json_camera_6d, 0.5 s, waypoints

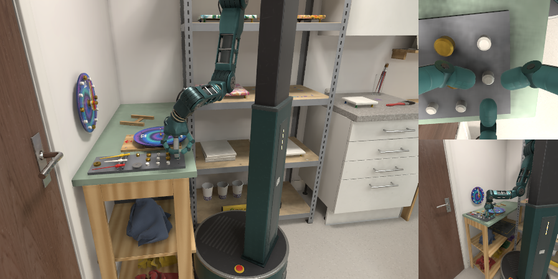R -121 62 1035, 1 92 38, 89 17 -42, 29, tips 0 -23 137, 20 11 136, -20 12 136. Base. Camera 1330, 0 -93 -38
{"arm": {"position": [-0.121, 0.062, 1.035], "rotation": [0.455, -0.341, 0.822, 0.890, 0.169, -0.423], "gripper": 0.029, "thumb": [0.000, -0.023, 0.137], "index": [0.020, 0.011, 0.136], "middle": [-0.020, 0.012, 0.136]}, "base": [0.000, 0.000, 0.000]}

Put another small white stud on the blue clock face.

{"arm": {"position": [-0.121, 0.066, 1.038], "rotation": [0.457, -0.335, 0.824, 0.889, 0.167, -0.426], "gripper": 0.024, "thumb": [0.000, -0.018, 0.137], "index": [0.017, 0.010, 0.137], "middle": [-0.017, 0.010, 0.137]}, "base": [0.000, 0.000, 0.000]}
